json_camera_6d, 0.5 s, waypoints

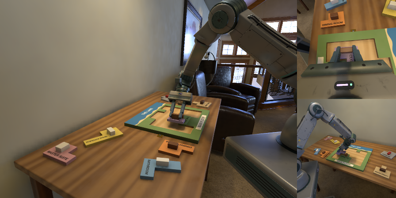R 130 78 745, -31 86 -39, -89 -13 44, 35. Camera 347, 1 -96 -27
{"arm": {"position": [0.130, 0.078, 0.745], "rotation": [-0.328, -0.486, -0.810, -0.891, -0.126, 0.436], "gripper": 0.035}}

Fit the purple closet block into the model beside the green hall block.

{"arm": {"position": [0.132, 0.087, 0.750], "rotation": [-0.329, -0.484, -0.811, -0.890, -0.127, 0.437], "gripper": 0.025}}
